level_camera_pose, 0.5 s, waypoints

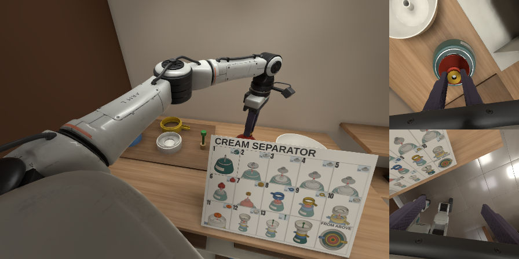R 361 245 22, 0 100 -1, 73 0 -69, 128. L 225 371 467, 1 100 -1, -62 0 -78, 29. Base. Head 43 38. Camera 538, 0 61 79, 100 0 0
R590561256500600499573500431128 L556593367501600499438500422029 B500500500 E500500

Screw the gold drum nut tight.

L556592367500600500401500517018
